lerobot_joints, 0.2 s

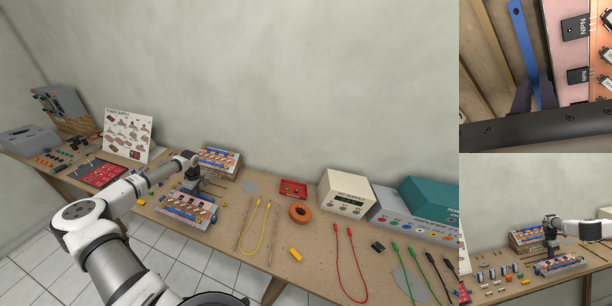R joints -47 91 101 93 90 79 81, 783 11 18, 0 0 -100, -80 60 0, 13. Torso joints 611. Base. Camera 255 -22 638, 78 -21 -59, -25 -97 0
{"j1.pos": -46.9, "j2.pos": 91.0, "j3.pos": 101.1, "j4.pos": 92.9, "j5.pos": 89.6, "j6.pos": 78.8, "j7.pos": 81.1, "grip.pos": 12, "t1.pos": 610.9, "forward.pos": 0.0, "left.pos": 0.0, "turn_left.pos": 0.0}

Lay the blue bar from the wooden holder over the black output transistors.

{"j1.pos": -47.1, "j2.pos": 91.9, "j3.pos": 100.2, "j4.pos": 93.3, "j5.pos": 88.8, "j6.pos": 79.6, "j7.pos": 81.1, "grip.pos": 0, "t1.pos": 611.0, "forward.pos": 0.0, "left.pos": 0.1, "turn_left.pos": 0.0}
